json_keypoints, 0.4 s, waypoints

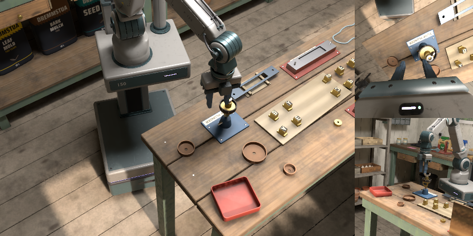R 515 199 970, 0 -1 -100, -2 100 -1, 46. Camera 1253 -135 1890, -60 16 -78, 26 97 0
{"arm": {"points": [514.9, 199.7, 1089.9, 515.7, 165.7, 970.2, 514.2, 231.5, 969.6]}}

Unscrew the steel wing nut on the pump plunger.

{"arm": {"points": [518.7, 232.2, 1090.5, 519.9, 197.8, 970.9, 518.5, 263.7, 970.1]}}
